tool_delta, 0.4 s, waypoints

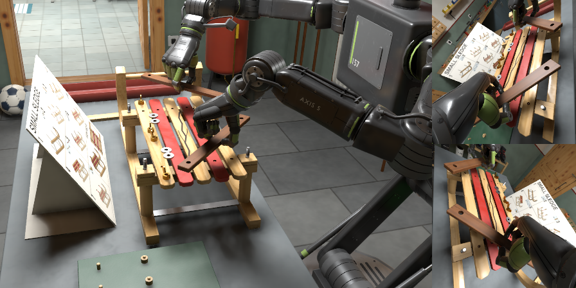R -65 513 1194, 0 100 1, -46 1 -89, 12, tips 18 28 107, 18 65 108, 7 45 62, -10 42 56, -22 42 51. L 19 512 901, 1 100 1, 86 0 -52, 12, tips 18 -28 107, 18 -64 108, 6 -45 63, -10 -42 56, -22 -42 51. Base. Camera 703, 2 49 87, 100 -4 0

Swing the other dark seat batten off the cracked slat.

R507487500500500534488t501509496i502490496m500500500r500500500l501499501 L508514501500500466488t500491496i502510496m500500500r500501501l500500500 B500500500
